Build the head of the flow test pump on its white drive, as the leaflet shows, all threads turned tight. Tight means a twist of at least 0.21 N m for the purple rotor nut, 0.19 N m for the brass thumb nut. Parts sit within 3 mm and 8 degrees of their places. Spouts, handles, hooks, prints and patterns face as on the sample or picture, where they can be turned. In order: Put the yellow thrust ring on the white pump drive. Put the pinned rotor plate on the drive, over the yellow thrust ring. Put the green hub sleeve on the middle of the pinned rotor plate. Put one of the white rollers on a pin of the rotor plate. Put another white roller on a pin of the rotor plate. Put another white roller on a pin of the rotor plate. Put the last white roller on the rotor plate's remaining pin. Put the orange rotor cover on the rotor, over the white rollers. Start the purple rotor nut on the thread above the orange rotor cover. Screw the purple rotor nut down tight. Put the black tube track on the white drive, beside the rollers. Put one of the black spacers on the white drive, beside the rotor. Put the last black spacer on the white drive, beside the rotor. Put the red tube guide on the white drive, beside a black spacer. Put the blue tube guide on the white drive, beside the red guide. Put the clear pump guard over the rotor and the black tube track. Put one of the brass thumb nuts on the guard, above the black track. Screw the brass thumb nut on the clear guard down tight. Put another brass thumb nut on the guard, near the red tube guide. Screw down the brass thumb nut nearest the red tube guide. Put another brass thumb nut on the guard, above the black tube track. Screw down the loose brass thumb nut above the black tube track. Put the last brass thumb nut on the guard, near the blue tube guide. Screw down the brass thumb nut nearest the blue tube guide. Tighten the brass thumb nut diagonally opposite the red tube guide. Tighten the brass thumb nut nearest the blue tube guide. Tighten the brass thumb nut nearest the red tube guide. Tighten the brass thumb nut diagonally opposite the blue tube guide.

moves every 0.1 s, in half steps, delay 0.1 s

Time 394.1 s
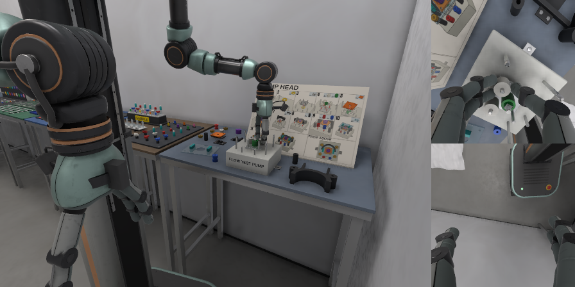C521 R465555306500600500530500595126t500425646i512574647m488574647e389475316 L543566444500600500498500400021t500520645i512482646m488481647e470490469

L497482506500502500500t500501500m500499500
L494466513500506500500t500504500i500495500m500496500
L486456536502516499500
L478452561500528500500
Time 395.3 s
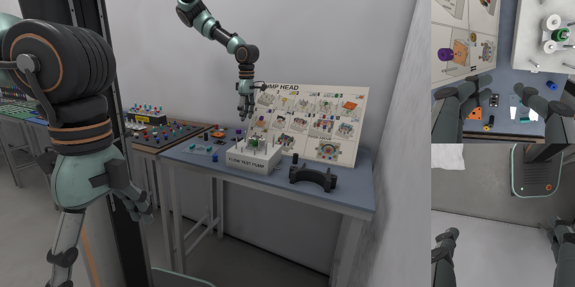C521 R465555306500600500530500595126t500425646i512574647m488574647e389475316 L529553477500600500446500416031t500524645i512477646m488476647e480443515

L470528575500534500500
L470530575500536500500
L470528575500536500500
L470528573500534500500
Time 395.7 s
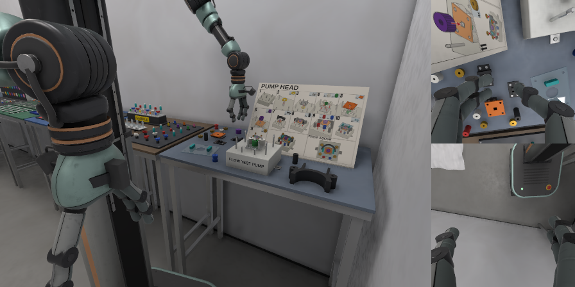C521 R465555306500600500530500595126t500425646i512574647m488574647e389475316 L523559494500600500426500433031t500524645i512477646m488476647e483436518

L470528573500534500500
L469530574502534499500
L470528573502536499500
L471528570500536500500
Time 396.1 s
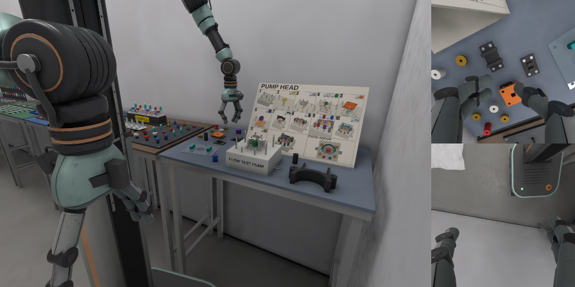C521 R465555306500600500530500595126t500425646i512574647m488574647e389475316 L516566510500600500411500454031t500524645i512477646m488476647e477439517

L470530573500536500500
L472528572502534499500
L472526567503534501500
L476522555501530502500
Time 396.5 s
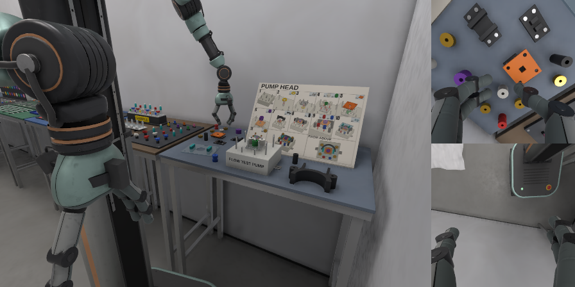C521 R465555306500600500530500595126t500425646i512574647m488574647e389475316 L509572526500600500402500478031t500524645i512477646m488476647e471446514

L487512533500518500500
hold
hold
L501498497
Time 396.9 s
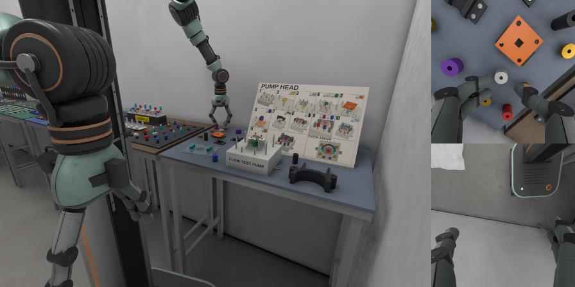C521 R465555306500600500530500595126t500425646i512574647m488574647e389475316 L507575532500600500401500489031t500524645i512477646m488476647e470449513

L501500497
L501508497
L502518496
L501526495
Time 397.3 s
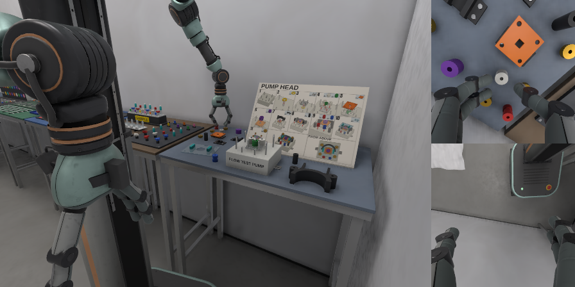C521 R465555306500600500530500595126t500425646i512574647m488574647e389475316 L507576532500600500401500489031t500524645i512477646m488476647e469452511

L501530495
L501526497503500501500
L499520498t500497500i500504500m500504500
L499512498t500489500i500511500m500512500
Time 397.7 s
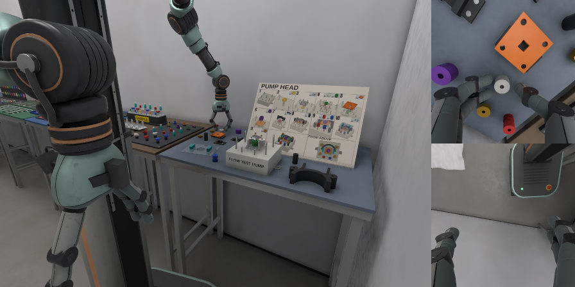C521 R465555306500600500530500595126t500425646i512574647m488574647e389475316 L507582532500600501401500489031t500524645i512477646m488477647e469459507

L499504498500500500500t500497499i500502499m500503499
Lt500499500i500502500m500503500
Lt500501500i500505500
Lt500501500i500504500m500499500
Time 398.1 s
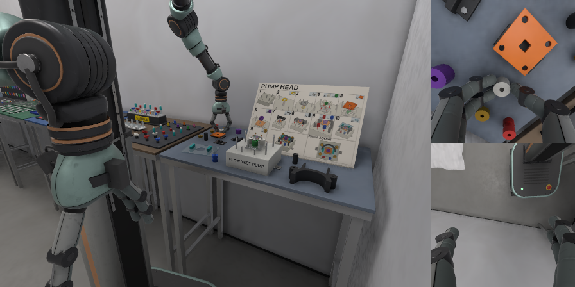C521 R465555306500600500530500595126t500425646i512574647m488574647e389475316 L507584532500600501401500489020t500519645i512482646m488482647e469460506

Lt500501500i500505500m500499500
Lt500497499i500501499m500503499
Lt500493498i500503498m500507498
Lt500496500i500502500m500505500
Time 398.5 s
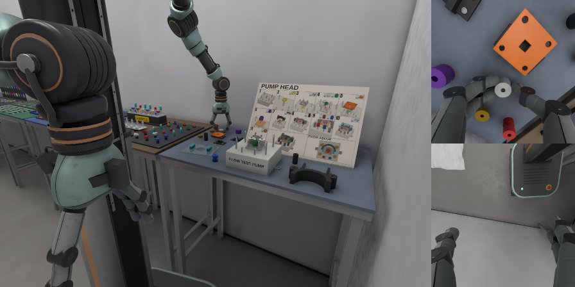C521 R465555306500600500530500595126t500425646i512574647m488574647e389475316 L507584532500600501401500489017t500519645i512486646m488483646e469460506

Lt500501500i500500501m500501500
L502488496t500497499i500503499m500503499
L504472491t500492497i500507497m500506497
L510460469500502500500t500491496m500507497
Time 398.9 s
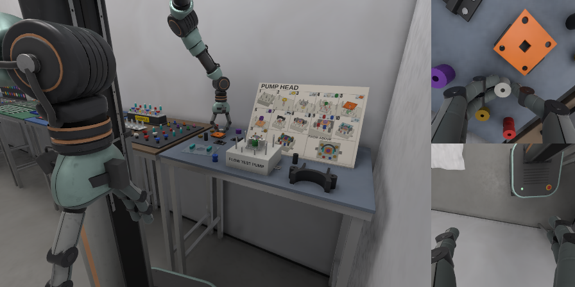C521 R465555306500600500530500595126t500425646i512574647m488574647e389475316 L508582531500600501401500489015t500518645i512487646m488485646e469457508

L519456433t500490497i500507498
L528454408500504500500t500491497m500507498
L528454401
L528454401498502501500
